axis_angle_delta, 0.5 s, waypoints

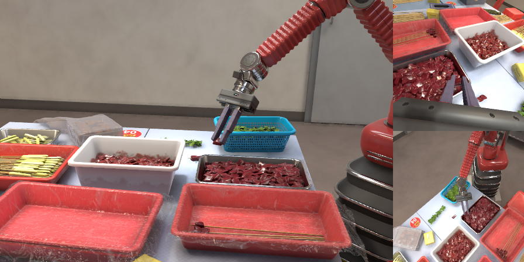R 710 -286 114, 64 10 -76, 17 -99 1, 21. Camera 1655 701 613, -62 -72 -33, -76 65 2

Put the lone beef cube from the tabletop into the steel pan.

position: 2.0 4.2 -1.9; rotation: 0.22 0.10 0.97 2.6; gripper: 1.9
